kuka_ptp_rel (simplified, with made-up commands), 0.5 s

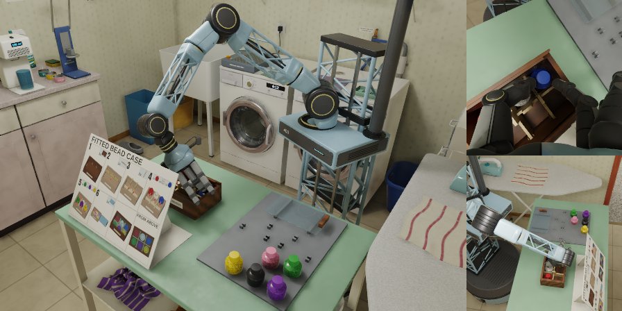R joints 33 51 43 97 -14 72 -63, 632 33 902, -47 28 -84, 28 95 16, 31, tips 0 -28 176, 30 124 157, 0 26 179, -30 124 157. Torso joints 469. Camera 1099 1036 1670, -45 -74 -51, -86 51 1

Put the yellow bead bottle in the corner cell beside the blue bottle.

PTP_REL {A1 0.58, A2 -2.45, A3 1.07, A4 -0.92, A5 1.49, A6 3.04, A7 -0.14}
GRIP(31.5)
